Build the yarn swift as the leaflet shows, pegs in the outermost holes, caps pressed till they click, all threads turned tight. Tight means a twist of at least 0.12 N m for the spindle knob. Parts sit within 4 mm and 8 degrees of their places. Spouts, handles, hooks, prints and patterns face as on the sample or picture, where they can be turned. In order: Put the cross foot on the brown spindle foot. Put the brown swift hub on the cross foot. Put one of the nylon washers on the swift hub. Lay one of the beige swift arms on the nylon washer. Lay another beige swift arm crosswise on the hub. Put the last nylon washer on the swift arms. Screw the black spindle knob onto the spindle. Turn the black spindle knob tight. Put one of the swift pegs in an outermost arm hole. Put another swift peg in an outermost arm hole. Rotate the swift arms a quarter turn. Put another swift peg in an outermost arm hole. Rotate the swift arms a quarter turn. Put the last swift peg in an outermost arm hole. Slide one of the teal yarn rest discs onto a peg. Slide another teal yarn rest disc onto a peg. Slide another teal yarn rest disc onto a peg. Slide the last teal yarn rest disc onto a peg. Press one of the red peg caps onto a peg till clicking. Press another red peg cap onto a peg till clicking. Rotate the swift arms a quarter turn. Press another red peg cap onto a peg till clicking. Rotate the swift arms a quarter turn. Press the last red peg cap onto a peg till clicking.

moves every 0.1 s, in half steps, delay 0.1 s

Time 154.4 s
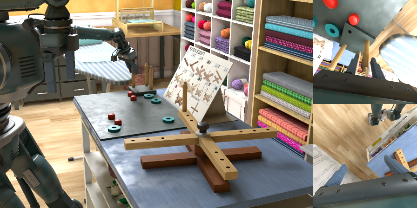C519 R443572490500600500516500599110e372523464 L469633753532591527436500577035e380573716

hold
L498500500500500500465
hold
L500500500
Le498510499
hold
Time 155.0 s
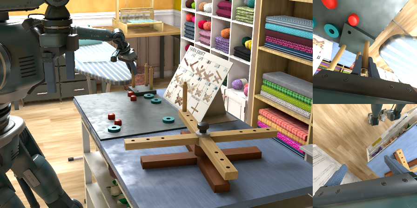C519 R443572490500600500516500599110e372523464 L469633753532591527436500577017e380574716

hold
L500496500
L500480500
L500462500
L500442494500502500500
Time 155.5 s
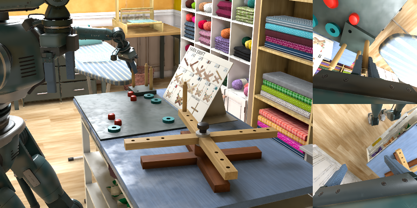C519 R443572490500600500516500599110e372523464 L468630753532591527436500577016e380575716

L504430483500506500500
L509434454500514500500
L514446422500520500500e496506499
L516464401500522500500
L518478392500522500500
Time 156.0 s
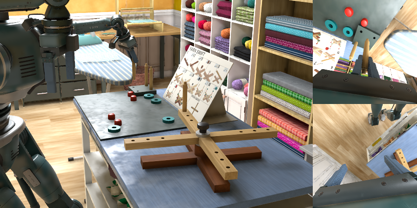C519 R443572490500600500516500599110e372523464 L471613738536591523447500585016e378575716

L520490390499520502500
L519494388499520502500
L517496386498520500500e523498502
L515496387498520500500e525504502
L515496389498518500500
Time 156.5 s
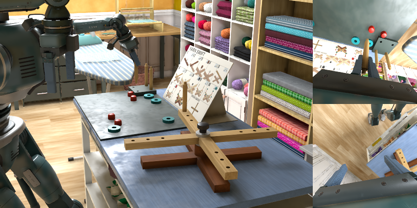C519 R443572490500600500516500599110e372523464 L476612709539591515463500593016e382574716

L515496389498518500500
L513498387500518500500
L511494388500518500500
L511494388498518500500
L511494388498518500500
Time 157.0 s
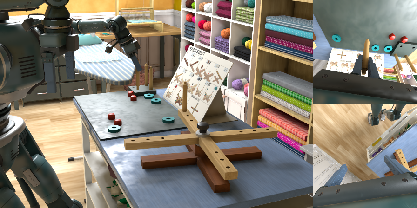C519 R443572490500600500516500599110e372523464 L480610679541591509479500598016e397570716

L511494388500518500500
L509492388500516500500
L507492387500516500500
L507492389500516500500e590478465
L507492389500516500500e591472459
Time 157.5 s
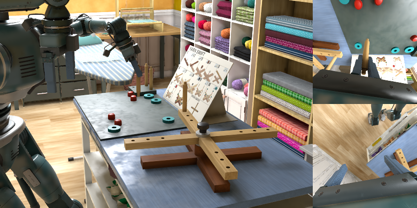C519 R443572490500600500516500599110e372523464 L482608651541591503493500600016e415567712

L507492389498516499500
L505492387498518500500
L505492387500518500500
L503492390500516498500
L503490388500516498500
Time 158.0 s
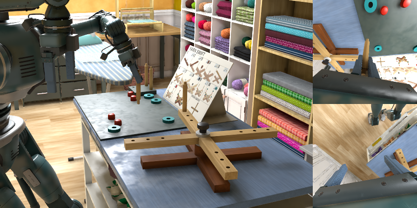C519 R443572490500600500516500599110e372523464 L484606618542591496510500600016e444561693

L501490388500516498500
L499490389500516498500e558480411
L497490389500516498500e550480411
L497488389500518498500e543482407
L497488387499518496500
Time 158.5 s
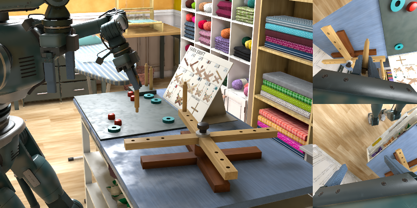C519 R443572490500600500516500599110e372523464 L484603588542590490525499597016e459556669

L495490388499518496500
L495492388499518496500
L493496388499518496500
L494502392501518496500
L494508401501520498500
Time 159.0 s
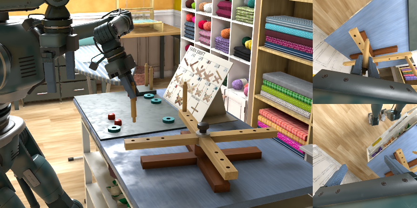C519 R443572490500600500516500599110e372523464 L482602561543589484539498592016e464554647

L496520433501516498500
L498530466501512498500
L499522488
hold
hold
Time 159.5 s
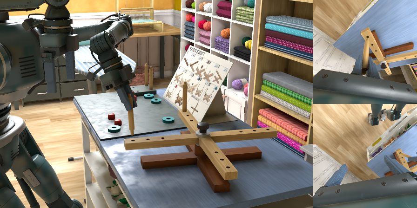C519 R443572490500600500516500599110e372523464 L482606548542589481548496587016e465556633

hold
hold
L500500502
L500500502
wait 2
L504508499
L508516498
L506520499
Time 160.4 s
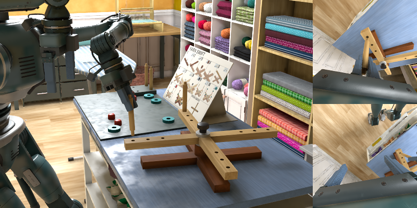C519 R443572490500600500516500599110e372523464 L482607548542589481548496588016e465557633

L502520500
hold
L500504500
L500500500
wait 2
L498502499
L496504499
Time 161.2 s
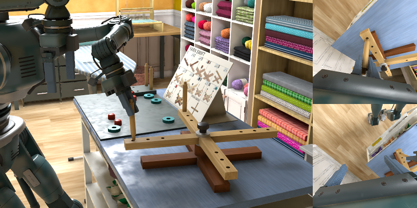C519 R443572490500600500516500599110e372523464 L483611548542589481548496588016e465559633

L498506499
L502506500
L504508499
L504508499
L502510500500500498500
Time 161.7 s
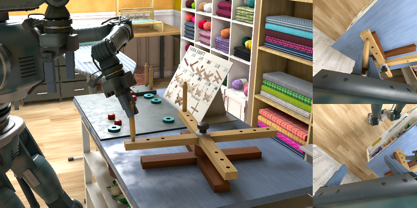C519 R443572490500600500516500599110e372523464 L482612548542589481548496588016e465560633

L498512500
L499516502
L500518500
L500520500
L502518500
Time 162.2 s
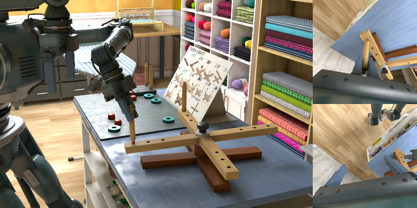C519 R443572490500600500516500599110e372523464 L482616548543588481548496588016e466562633

L504504501499500504500
L507488502500500508500
L509474502499500511500
L508468500496500509500
L506478500497500505500
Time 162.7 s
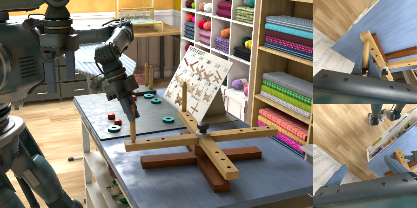C519 R443572490500600500516500599110e372523464 L484613548537591480548500588016e466561635

hold
hold
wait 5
L500508498501500498500
L498516499501500498510
L498514499501500498508
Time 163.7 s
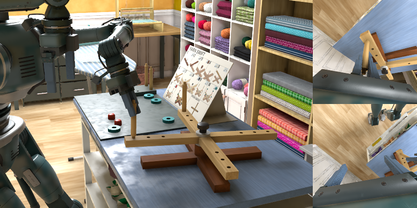C519 R443572490500600500516500599110e372523464 L484613548536591479548501588017e466561634

hold
L500502500
L500498500
L499488502503500505500
L499476502505500511500
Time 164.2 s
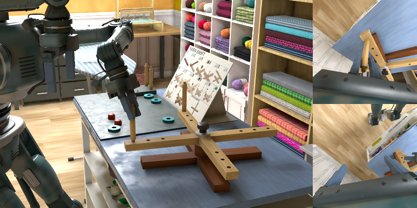C519 R443572490500600500516500599110e372523464 L484613548537591480548500588024e466561634

L498466500508500516500
L497460503511500518500
L494456501511500520500
L494456501511500520500
L495462503508500516500
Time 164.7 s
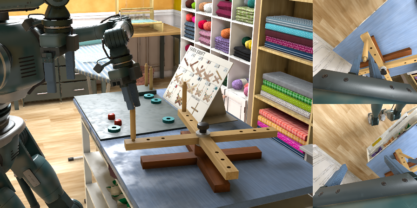C519 R443572490500600500516500599110e372523464 L483603549522597488548500588024e465556629

L497470503507500513500
L498484500504500507500
hold
L500500500
L500500502500500500476
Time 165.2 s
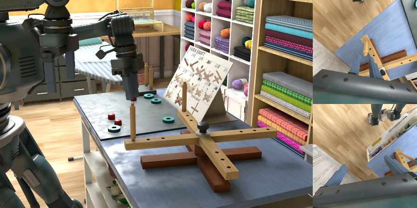C519 R443572490500600500516500599110e372523464 L482598549514599492548500588024e464554627

hold
L500500500
hold
hold
hold
